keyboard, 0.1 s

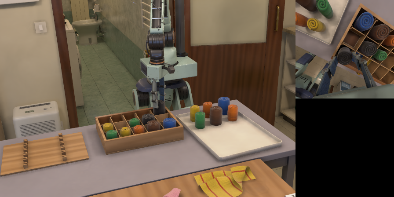R 16 686 1600, 0 100 1, -48 1 -88, 56. Base. Camera 801, -2 39 92, 100 5 0

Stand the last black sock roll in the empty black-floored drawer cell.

> f6 x5
